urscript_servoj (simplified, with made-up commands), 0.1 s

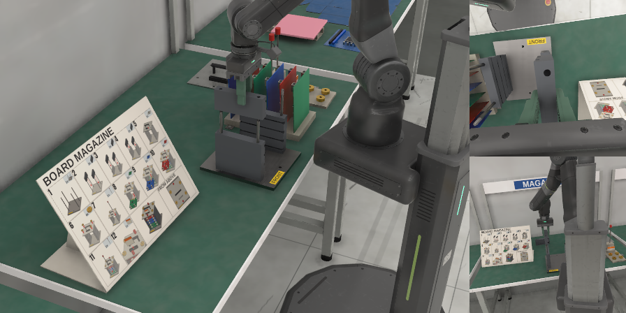R joints -53 19 108 3 53 37, 315 243 1055, -3 2 -100, -24 97 3, 23. Torso joints 537. Base. Camera -678 1440 1906, 54 -63 -55, -76 -65 0
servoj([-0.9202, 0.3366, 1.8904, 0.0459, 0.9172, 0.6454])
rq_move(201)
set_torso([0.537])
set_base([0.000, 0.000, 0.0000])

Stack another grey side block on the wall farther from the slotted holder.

servoj([-0.9002, 0.3519, 1.8910, 0.0744, 0.9038, 0.6064])
rq_move(254)
